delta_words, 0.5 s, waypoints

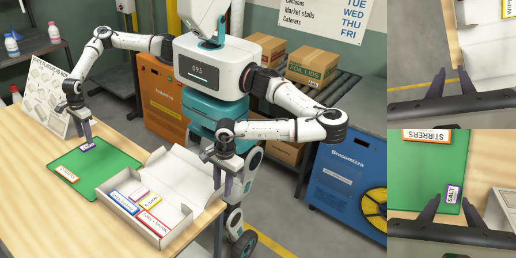R -496 903 1167, 0 100 0, -73 0 68, 61. L 88 862 809, 0 100 0, -72 0 69, 35. Base. Camera 1784, -1 59 80, 100 2 0

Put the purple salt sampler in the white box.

R left 1 down 8 away 1 ccw 36 open 22 L down 1 tipaway 0 B499500500
